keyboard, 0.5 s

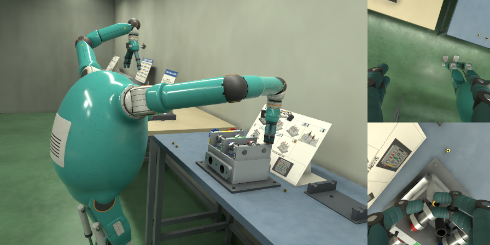R 380 366 1233, 0 100 1, -30 1 -95, 12, tips 0 -16 129, 12 14 130, -12 11 129. L -288 145 1840, 0 100 0, 61 0 -79, 126, tips 0 75 145, 12 -74 147, -12 -74 147. Base. Camera 1400, 2 24 97, 100 -7 0

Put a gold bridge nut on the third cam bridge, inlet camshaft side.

R> d12 r29 s22 q10 z7 thumb 0 -3 0 index 0 2 0 middle 0 6 1
